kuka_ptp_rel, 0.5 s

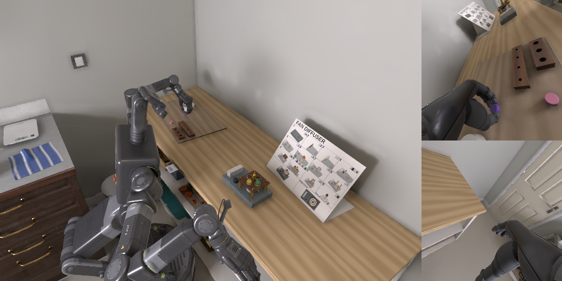R joints 119 111 -73 114 -109 97 -141, 299 -602 184, 0 0 -100, 70 -72 0, 96, tips 15 -12 123, 21 106 124, 4 106 125, -13 107 122, -28 104 102. L joints 94 94 -81 68 126 -82 -76, 386 615 50, 0 0 -100, -68 74 0, 15, tips 15 -31 125, 24 -61 125, 7 -61 126, -10 -40 62, -21 -39 56. Torso joints 164. Base. Camera 90 -1040 1033, 22 78 -59, 96 -28 -1

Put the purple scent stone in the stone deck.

L: PTP_REL {A1 -1.30, A2 3.69, A3 5.31, A4 28.60, A5 -8.15, A6 13.28, A7 31.50}
L: GRIP(0.4)
L: SET_index({index_x -0.4, index_y 0.9, index_z 0.2})
L: SET_middle({middle_x -0.8, middle_y 0.6, middle_z -1.1})
L: SET_ring({ring_x 0.1, ring_y 0.2, ring_z -2.8})
L: SET_little({little_x -0.5, little_y -0.2, little_z -2.1})
